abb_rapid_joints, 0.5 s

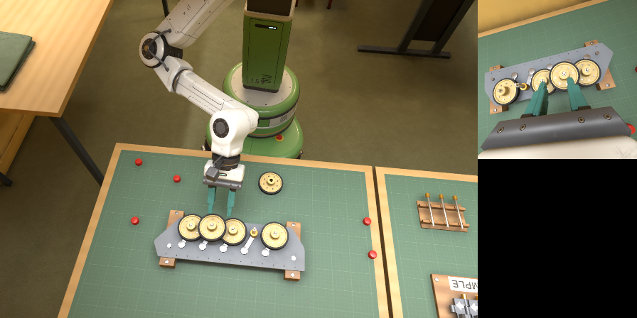R joints -111 -50 65 122 10 -74 -117, 831 5 117, 63 2 -78, 3 -100 0, 39. Torso joints 572. Base. Camera 1162 107 949, -50 -9 -86, -20 98 1
MoveAbsJ [-111.0,-50.4,64.9,121.7,10.4,-73.8,-117.2], vmax, fine, tool0;
g_MoveTo 38.5;
Set_torso [572.2];
Set_base [0.0,0.0,0.0];

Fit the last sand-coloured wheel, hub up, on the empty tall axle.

MoveAbsJ [-106.9,-49.0,50.7,132.5,2.6,-76.6,-116.8], vmax, fine, tool0;
